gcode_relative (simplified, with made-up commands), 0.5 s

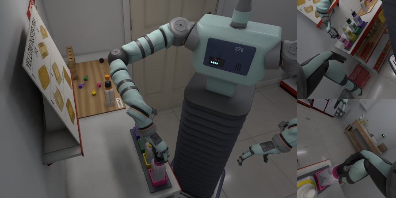R 477 -111 174, 0 -1 -100, 32 95 -1, 28, tips 12 19 104, 18 60 105, 3 60 105. L 337 210 183, 0 0 -100, -50 87 0, 81, tips 13 10 103, 18 -89 104, 3 -90 105. Base. Camera 934 70 879, -68 -34 -65, -46 89 1

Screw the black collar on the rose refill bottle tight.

T1 G91 G1 X0.8 Y-0.5 Z-0.4 A0.0 B-0.2 C-50.8 S13.3
T1 M100 (thumb) -0.2 -3.6 1.1
T1 M100 (index) 0.6 0.9 0.5
